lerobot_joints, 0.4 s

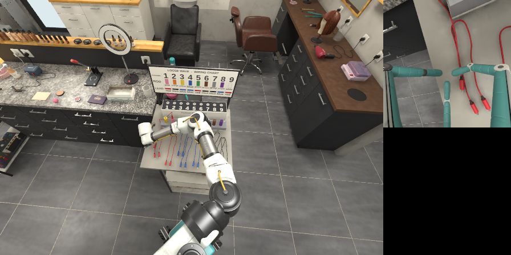R joints 79 33 -112 84 65 -58 -114, 687 -221 900, 24 -10 -96, -97 4 -25, 24, tips 0 -19 167, 16 9 168, -16 9 167. Torso joints 533. Base. Head -42 57. Camera 29 -54 2044, 40 -35 -85, -66 -75 0
{"j1.pos": 78.5, "j2.pos": 33.4, "j3.pos": -112.3, "j4.pos": 83.6, "j5.pos": 64.8, "j6.pos": -58.3, "j7.pos": -113.7, "grip.pos": 14, "thumb_x.pos": 0.0, "thumb_y.pos": -18.8, "thumb_z.pos": 167.4, "index_x.pos": 15.6, "index_y.pos": 9.2, "index_z.pos": 167.7, "middle_x.pos": -15.9, "middle_y.pos": 9.1, "middle_z.pos": 167.2, "t1.pos": 532.7, "forward.pos": 0.0, "left.pos": 0.0, "turn_left.pos": 0.0, "pan.pos": -41.5, "tilt.pos": 57.5}

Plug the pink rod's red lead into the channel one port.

{"j1.pos": 76.5, "j2.pos": 32.5, "j3.pos": -108.0, "j4.pos": 78.1, "j5.pos": 76.2, "j6.pos": -62.1, "j7.pos": -109.2, "grip.pos": 14, "thumb_x.pos": 0.0, "thumb_y.pos": -18.9, "thumb_z.pos": 167.8, "index_x.pos": 15.6, "index_y.pos": 9.1, "index_z.pos": 167.8, "middle_x.pos": -15.3, "middle_y.pos": 8.9, "middle_z.pos": 166.9, "t1.pos": 532.7, "forward.pos": 0.1, "left.pos": 0.0, "turn_left.pos": 0.0, "pan.pos": -41.4, "tilt.pos": 57.5}
